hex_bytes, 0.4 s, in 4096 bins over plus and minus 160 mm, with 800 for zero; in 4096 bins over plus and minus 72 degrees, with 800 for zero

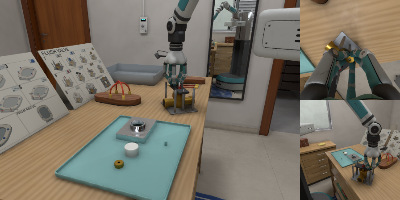R 116 262 950, 0 100 0, 100 0 7, 19, tips 0 -17 146, 14 -7 146, 15 8 145, -4 18 146, -18 -4 146. Base. Camera 372, 0 35 94, 100 1 0

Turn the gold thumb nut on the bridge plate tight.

800800800800800800DB78007D880782E7F67F28128297FA7DD8267FA7DD7EF7F8800800800
